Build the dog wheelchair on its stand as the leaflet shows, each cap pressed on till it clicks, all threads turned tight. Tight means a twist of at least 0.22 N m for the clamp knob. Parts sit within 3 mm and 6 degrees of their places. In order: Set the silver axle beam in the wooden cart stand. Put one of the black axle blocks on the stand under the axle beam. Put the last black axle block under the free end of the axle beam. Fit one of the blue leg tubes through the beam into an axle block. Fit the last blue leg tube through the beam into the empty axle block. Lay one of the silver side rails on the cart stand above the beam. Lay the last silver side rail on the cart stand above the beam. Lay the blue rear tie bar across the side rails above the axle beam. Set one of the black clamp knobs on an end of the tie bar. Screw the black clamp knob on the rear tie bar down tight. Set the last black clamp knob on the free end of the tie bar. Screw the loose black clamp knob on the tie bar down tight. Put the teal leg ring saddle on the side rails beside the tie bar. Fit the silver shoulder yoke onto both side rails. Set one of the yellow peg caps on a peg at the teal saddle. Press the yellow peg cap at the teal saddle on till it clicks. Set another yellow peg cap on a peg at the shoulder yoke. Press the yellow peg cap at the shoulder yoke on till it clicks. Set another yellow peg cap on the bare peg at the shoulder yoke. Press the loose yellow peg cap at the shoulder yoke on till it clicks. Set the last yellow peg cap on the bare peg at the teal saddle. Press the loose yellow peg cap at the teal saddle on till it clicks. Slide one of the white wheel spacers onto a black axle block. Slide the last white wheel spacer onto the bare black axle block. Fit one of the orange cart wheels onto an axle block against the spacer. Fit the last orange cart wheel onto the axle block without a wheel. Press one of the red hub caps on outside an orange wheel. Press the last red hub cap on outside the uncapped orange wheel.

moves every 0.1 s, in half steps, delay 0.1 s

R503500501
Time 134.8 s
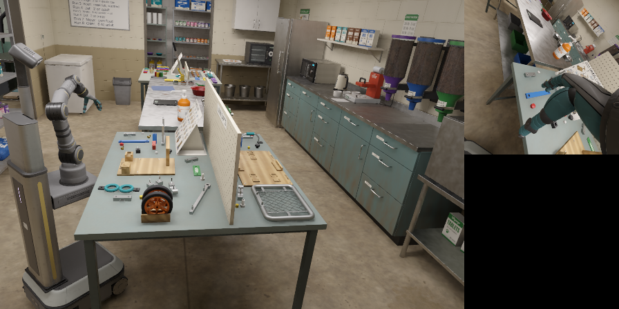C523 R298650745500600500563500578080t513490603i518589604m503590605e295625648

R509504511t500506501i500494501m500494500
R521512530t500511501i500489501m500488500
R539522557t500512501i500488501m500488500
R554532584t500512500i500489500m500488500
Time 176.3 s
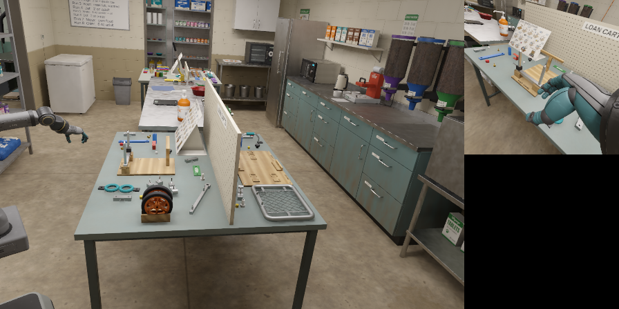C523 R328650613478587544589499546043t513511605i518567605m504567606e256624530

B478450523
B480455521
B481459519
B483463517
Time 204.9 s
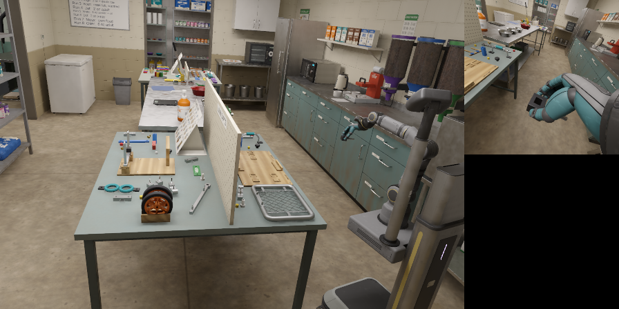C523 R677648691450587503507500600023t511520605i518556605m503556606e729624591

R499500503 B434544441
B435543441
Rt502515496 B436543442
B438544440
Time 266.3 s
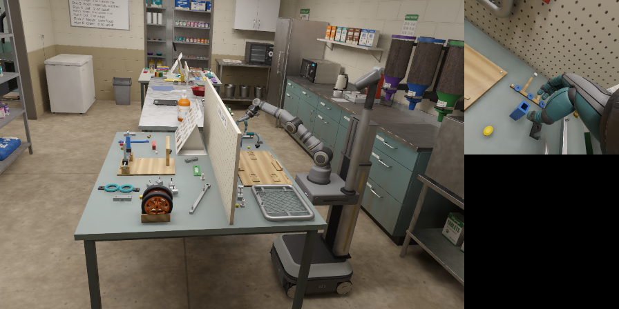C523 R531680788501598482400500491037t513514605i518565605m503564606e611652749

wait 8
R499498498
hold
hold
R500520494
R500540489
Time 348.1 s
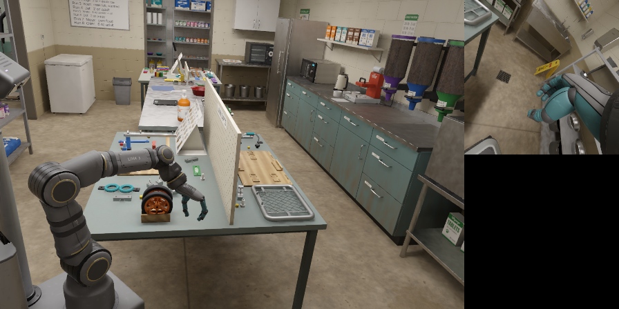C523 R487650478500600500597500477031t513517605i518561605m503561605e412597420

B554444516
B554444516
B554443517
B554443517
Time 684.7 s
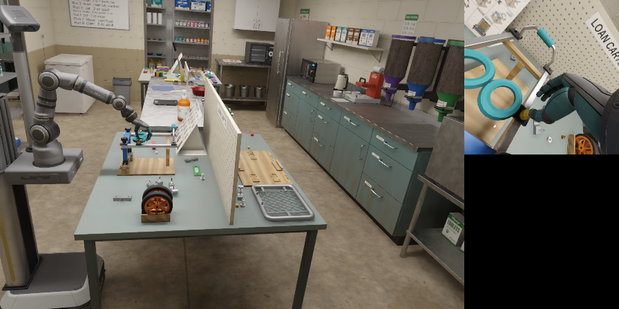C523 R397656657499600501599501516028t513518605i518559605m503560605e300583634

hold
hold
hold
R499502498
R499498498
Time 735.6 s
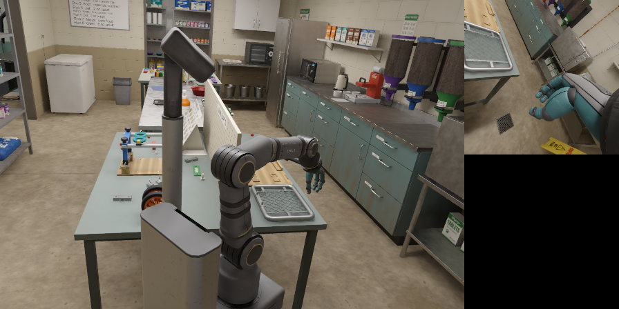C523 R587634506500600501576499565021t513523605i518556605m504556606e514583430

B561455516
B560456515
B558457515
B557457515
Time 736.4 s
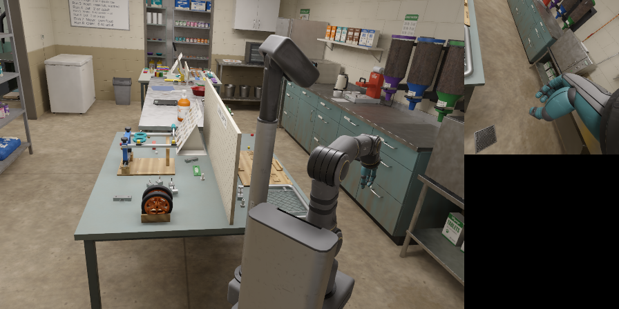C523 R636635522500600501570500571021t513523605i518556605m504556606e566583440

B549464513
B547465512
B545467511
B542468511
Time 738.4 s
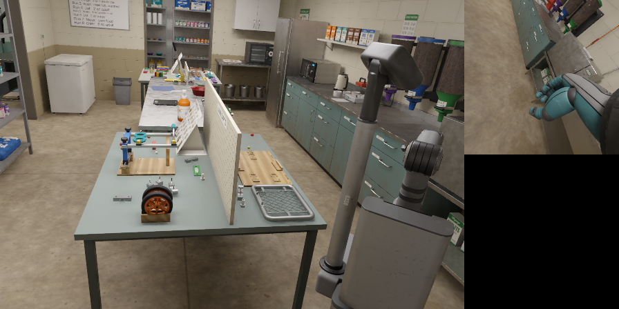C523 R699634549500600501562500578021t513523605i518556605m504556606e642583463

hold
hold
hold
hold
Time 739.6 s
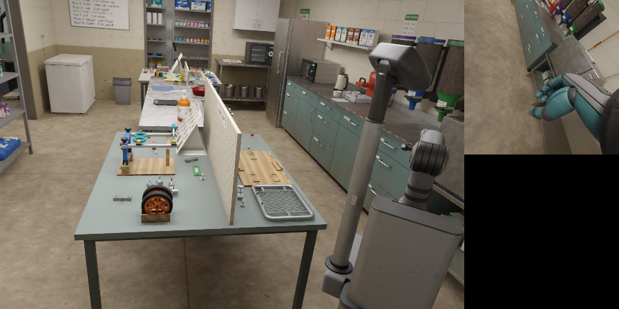C523 R700634556500600501558499581021t513523605i518556605m504556606e647583465

B528483528
B532482532
B535480535
B538479539
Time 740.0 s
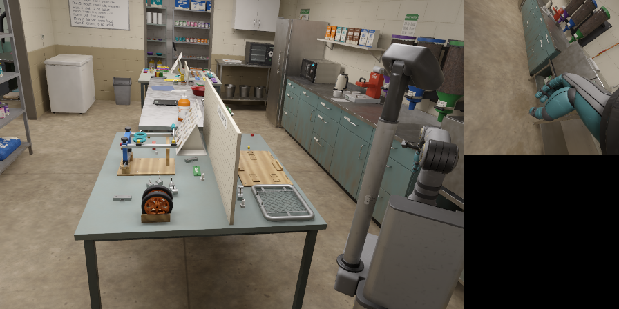C523 R704634565500600501552499586021t513523605i518556605m504556606e656583470

B541478543
B544476546
B547474549
B550473551
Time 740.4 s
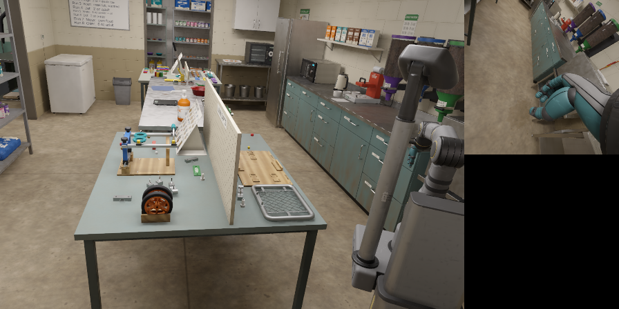C523 R707634585500600501539499592021t513523605i518556605m504556606e676583485

B553472554
B556471557
B558470560
B560469562
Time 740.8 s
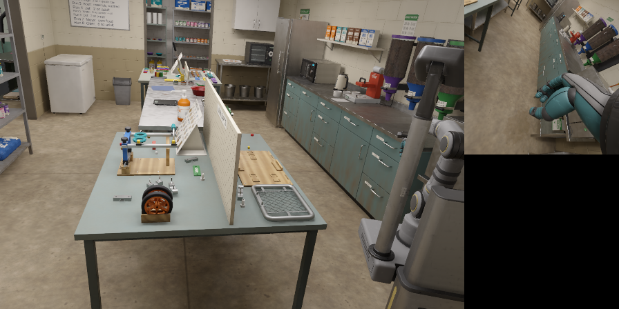C523 R709634608499600500523500597021t513523605i518556605m504556606e693583503

B563466565
B565465566
B565467567
B566467568
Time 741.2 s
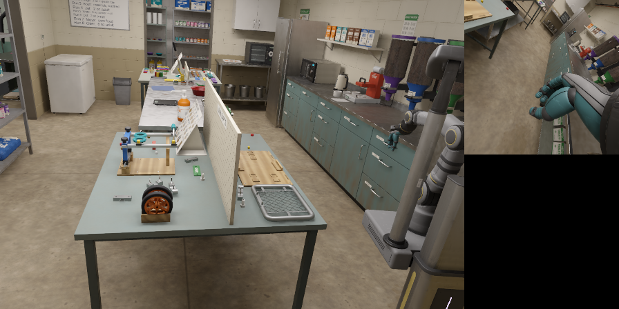C523 R706634630500600501507499600021t513523605i518556605m504556606e706583520

B568466569
B569466570
B569465571
B570465572
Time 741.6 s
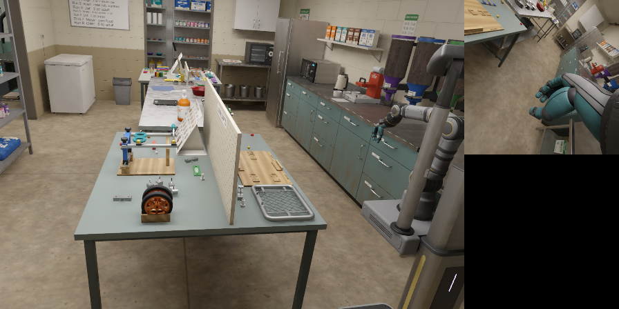C523 R698634657499600500487500599021t513523605i518556605m504556606e720583548

B570464572
B570465571
B570465571
B570464571
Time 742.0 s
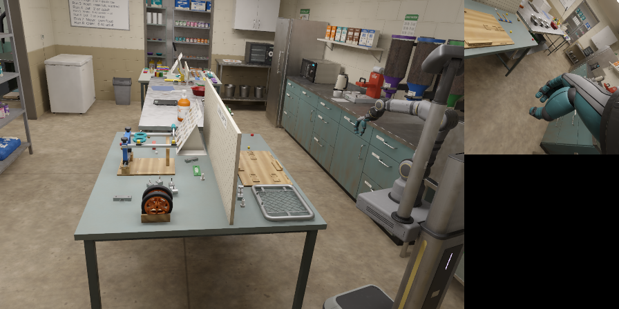C523 R681634684499600500464500593021t513523605i518556605m504556606e728583590

B569465571
B568465570
B567466569
B566466567
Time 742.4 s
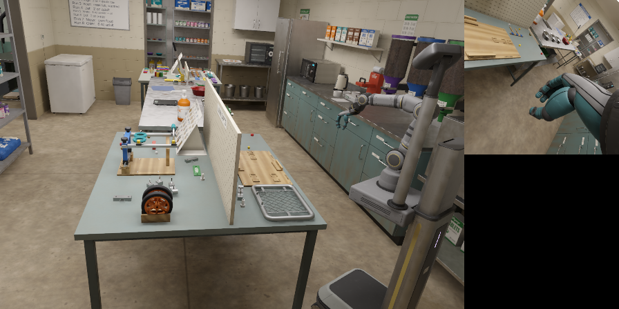C523 R662634704499600500446499584021t513523605i518556605m504556606e727583622

B564467565
B562468564
B560469562
B558470560
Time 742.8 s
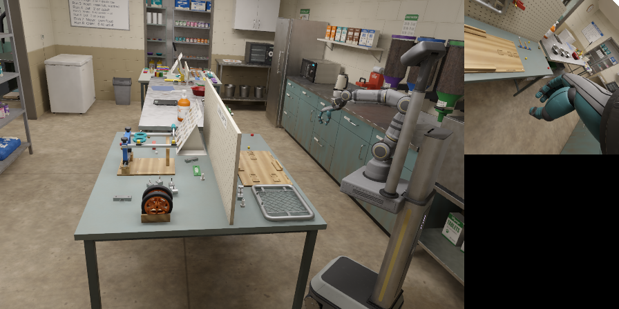C523 R641634719499600500431499572021t513523605i518556605m504556606e720583650

B556470557
B553472555
B550473552
B547475549
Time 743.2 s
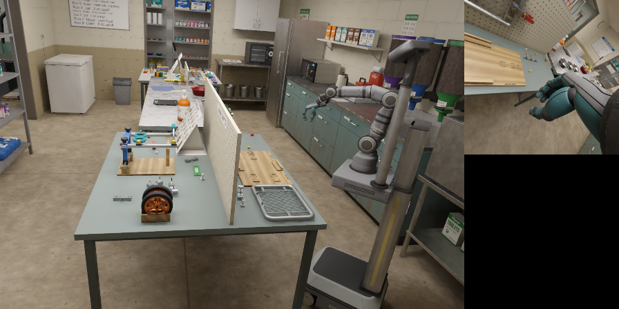C523 R624635728499600500421500562021t513523605i518556605m504556606e713583668

B545476546
B542478543
B538479539
B534481536
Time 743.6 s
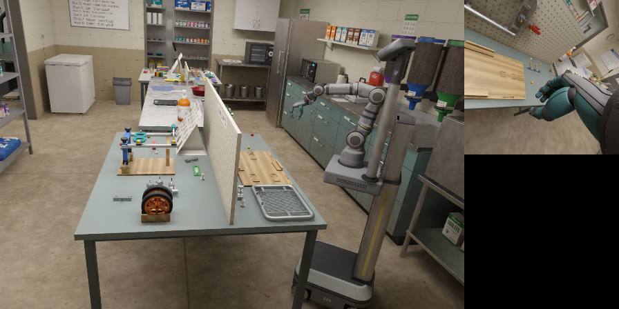C523 R604635734499600500413500550021t513523605i518556605m504556606e700583691

B531483532
B528485529
B524486525
B520488521
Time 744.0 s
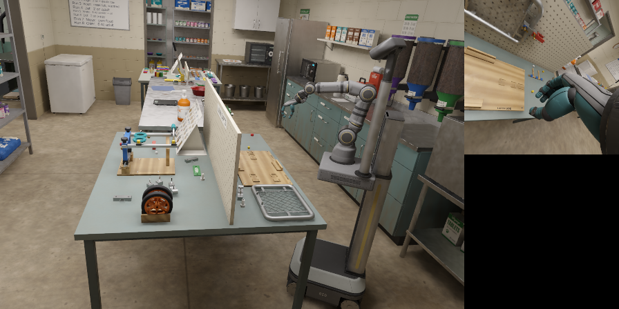C523 R594635736499600500410500543021t513523605i518556605m504556606e694583699

B516491517
B513493513
B509495509
B505497505
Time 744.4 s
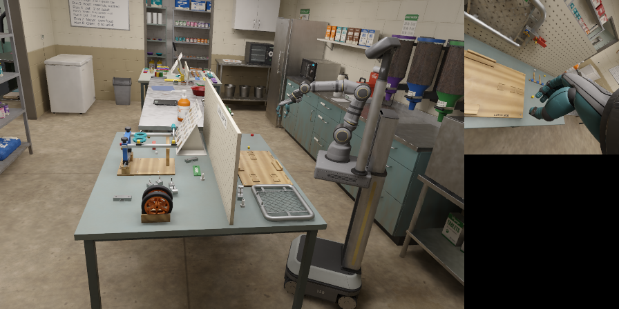C523 R587635737499600500408500538021t513523605i518556605m504556606e688583706

hold
hold
hold
hold
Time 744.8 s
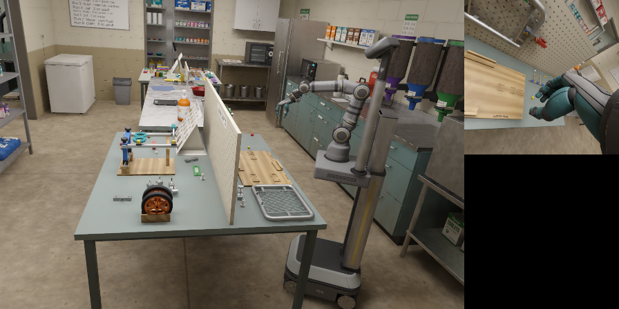C523 R587634737499600500407499538021t513523605i518556605m504556606e687583707

R486514514t500498500i500502500m500501500
R473532529t500496500i500503500m500503500
R453556548t500497500i500503500
R438574565500498500500
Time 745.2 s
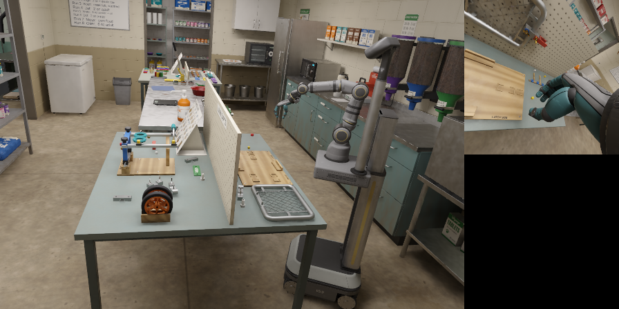C523 R584639741500600500407500538026t513520605i518559605m504559606e683582708

R427586576
R422594582
R420598583
R418598584500498500500
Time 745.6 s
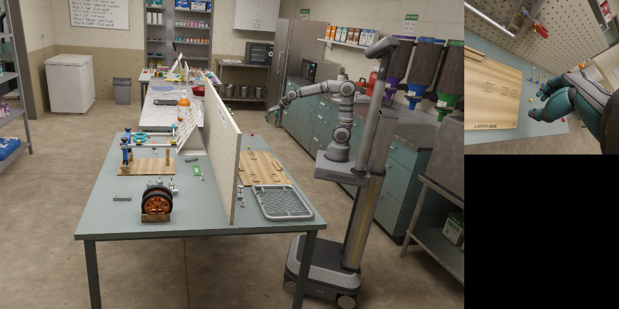C523 R571653753500600499407500537027t512519605i518559605m504559606e665582716

R419598586
R419598586
R420600585
R420598583503498501500
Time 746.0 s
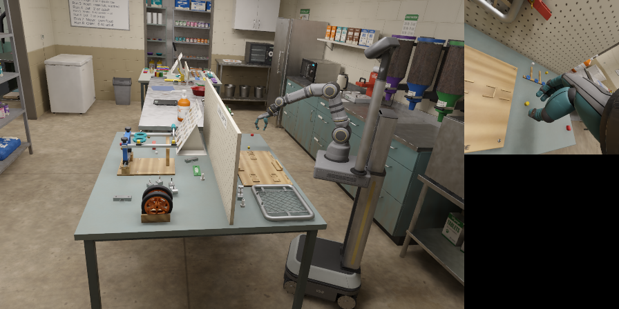C523 R560667765501600499407501536027t512519605i518560605m504559606e650587723

R424598577
R431596570
R450586551
R468568533
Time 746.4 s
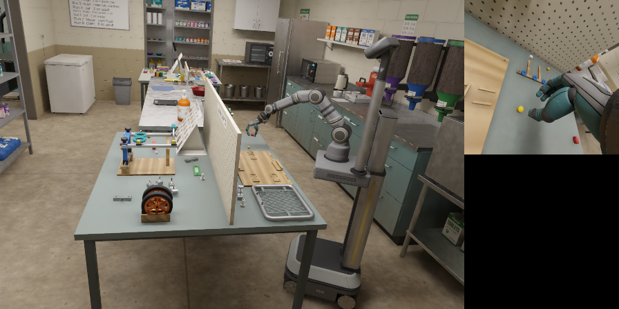C523 R548683777501600500406501535027t512519605i518560605m504559606e635600734

R485542515
hold
R499506503
hold
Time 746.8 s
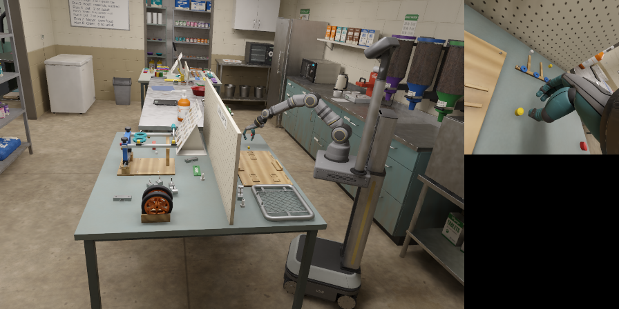C523 R545691780500600500406500535027t512519605i518560605m504559606e630607738

hold
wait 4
R503520497
R508540492
R508556492
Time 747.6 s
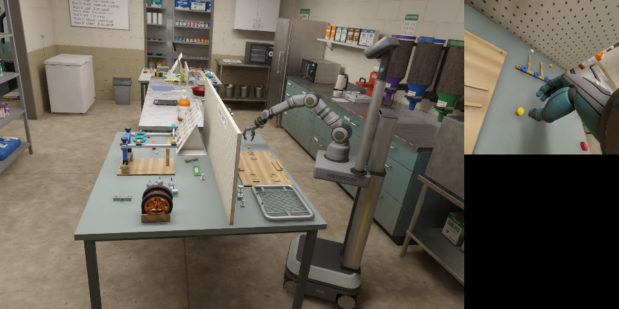C523 R545692780500600500406500535027t512519605i518560605m504559606e630607738

R507556495
R504554498
R502548499
R501532502
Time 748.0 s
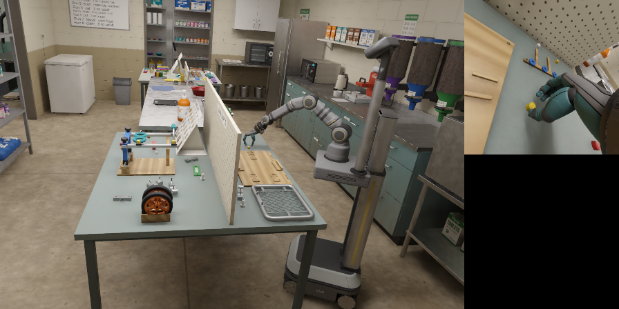C523 R546702779500600500406500535027t512519605i518560605m504559606e628611741

R501516502
hold
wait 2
Rt500507500i500494500m500494500
hold
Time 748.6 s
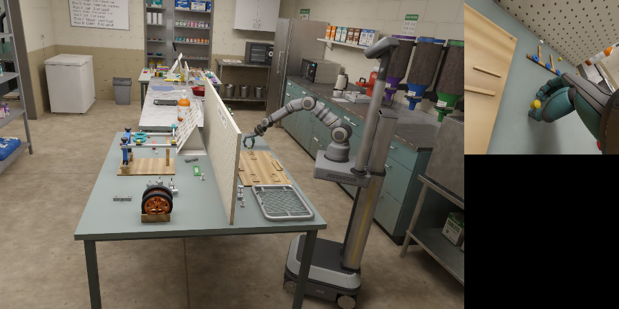C523 R546704779500600500406500535027t513520605i518559605m504559606e628612741

Rt500506500i500494500m500494500
Rt500505500i500494500m500494500
Rt500505500i500494500m500494500
R500500500t500505500i500494500m500494500
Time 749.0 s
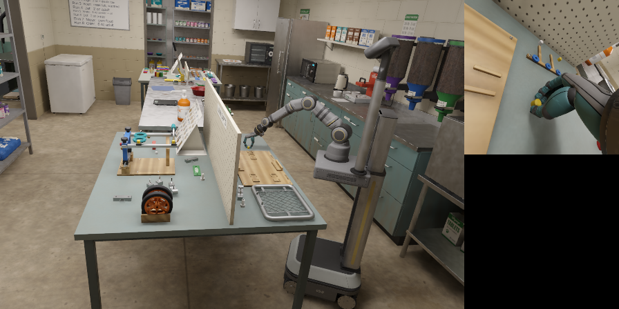C523 R546704779500600500406500535013t513526605i518552606m504552606e628612741

Rt500503499i500497499m500499499
Rt501508497i499496498m500498498
Rt501512496i499494497m500497498
Rt501513495i499493497
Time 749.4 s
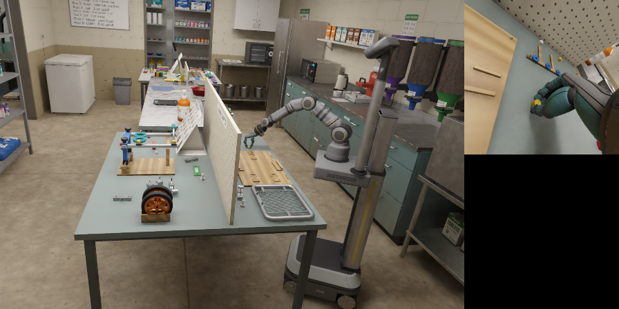C523 R546705779500600500406500535010t513528605i518550606m504550605e628612741

Rt501512496
Rm500496498
Rt501510497
hold
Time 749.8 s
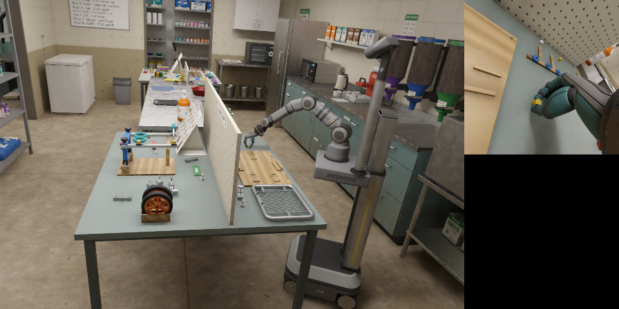C523 R546705779500600500406500535008t513529604i518550605m503550605e628612741

hold
R500476500
R500452500
R500424500
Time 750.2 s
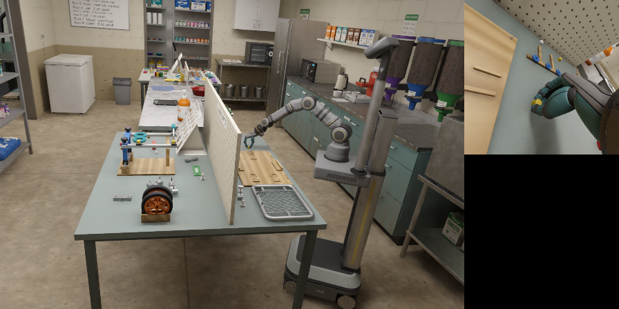C523 R546704779500600500406500535008t513528604i517550605m503550605e628612741

R504408498
R515392485498498501500
R529384466498496501500
R548386443500494500500
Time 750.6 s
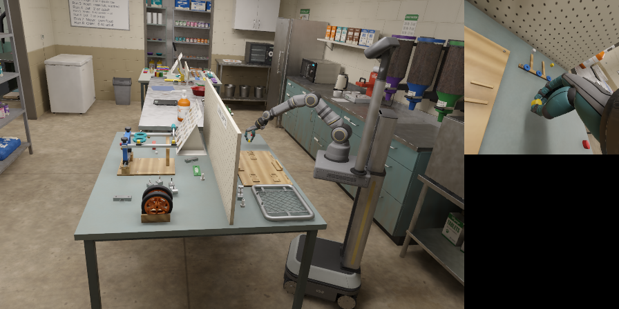C523 R547688777500600500406500535008t513528604i517550605m503550605e634602736

R561392427500492500500
R568400418500492500500
R572404414499492498500
R574406413499492498500
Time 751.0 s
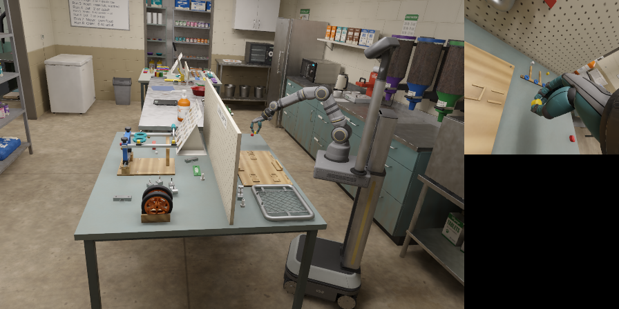C523 R555672768499600500405499531008t513528604i517550605m503550605e644592729

R574406413499492498500
R572404414497492499500
R572404414497492499500
R572404414499490498500
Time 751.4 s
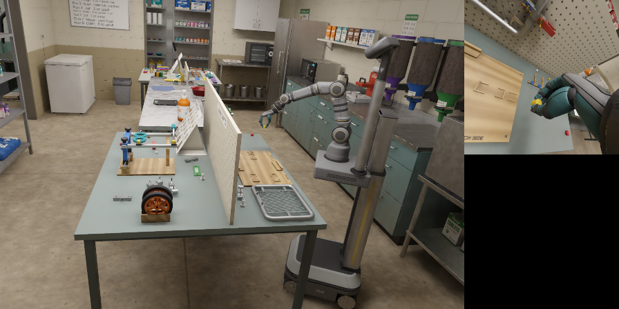C523 R569654752499600500404499527008t513528604i517550605m503550605e665582716

R572408414499490498500
R567416420499492498500
R556426431499494498500
R540444451499496498500
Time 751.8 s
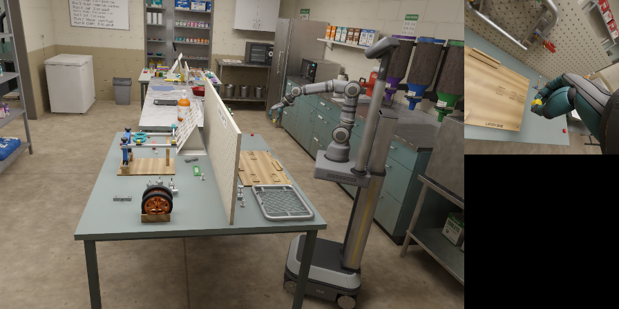C523 R580640738499600500402499522008t513528604i517550605m503550605e681582708

R527462467499496498500
hold
R506492493
hold
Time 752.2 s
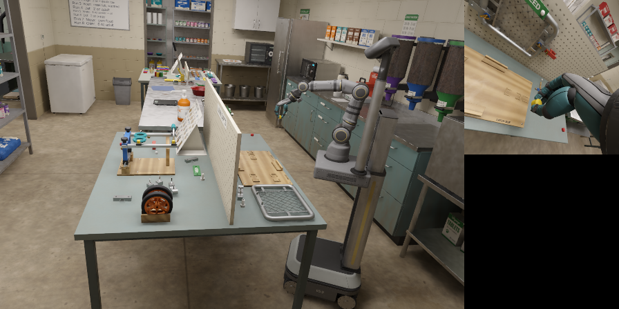C523 R585633732500600500402500520008t513528604i517550605m503550605e686583706

hold
Rt500511497
hold
B499502500
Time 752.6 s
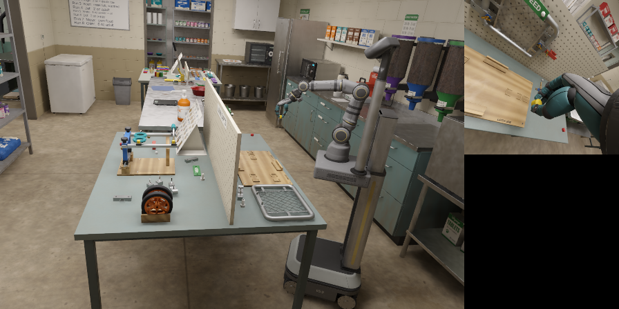C523 R585633732500600500402500520009t512528605i517550605m503550605e686583706

B496507500
B491514500
B487522499
B482529499
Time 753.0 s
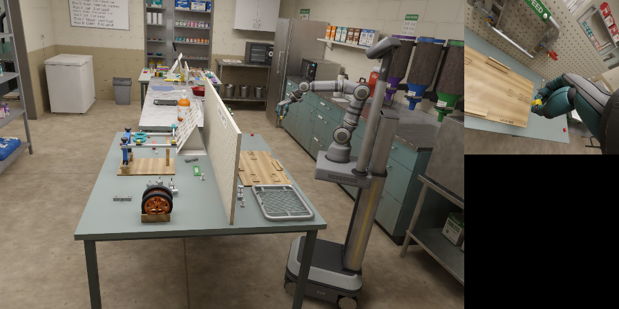C523 R587633727500600500402500520009t512528605i517550605m503550605e687583700

B478536499
B474542499
B471548499
B468553499
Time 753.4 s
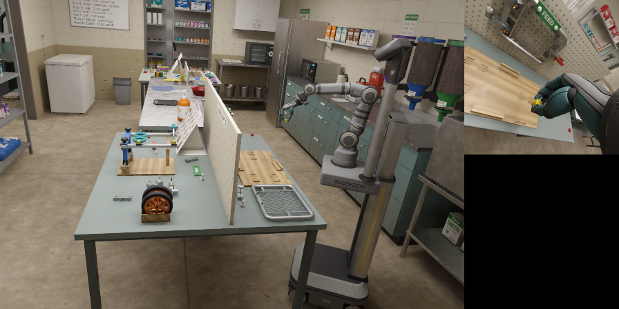C523 R591633711500600500402500520009t512528605i517550605m503550605e691583687

B466557499
B464559498
B462561498
B462562499
